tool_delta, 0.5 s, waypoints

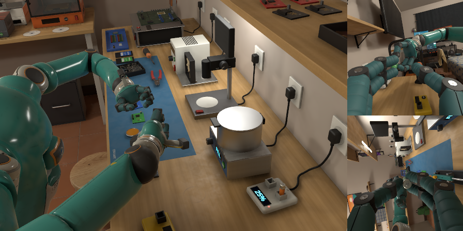R -65 485 738, 13 25 96, -4 97 -24, 3, tips 0 -11 145, 12 8 146, -12 10 146. L -132 475 829, 32 -23 -92, -90 22 -37, 21, tips 0 19 145, 12 -18 146, -12 -19 147. Camera 747, -4 53 85, 100 7 0

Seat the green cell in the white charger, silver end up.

R570519516461499483497t500507497i500493497m500494498 L502498489500500500501t500500500i500500500m500500500
